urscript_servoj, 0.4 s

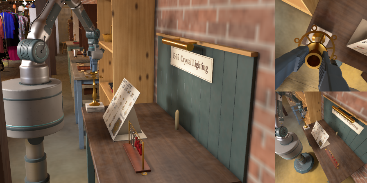R joints -33 33 105 0 41 -142, 482 290 294, 0 0 -100, -9 -100 0, 29. Torso joints 414. Base. Camera -264 -1781 681, 45 86 -24, 89 -46 0
servoj([-0.5724, 0.5757, 1.8411, -0.0028, 0.7187, -2.4796])
rq_move(174)
set_torso([0.414])
set_base([0.000, 0.000, 0.0000])

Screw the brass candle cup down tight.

servoj([-0.5936, 0.5677, 1.8548, -0.0065, 0.7185, -1.5473])
rq_move(182)
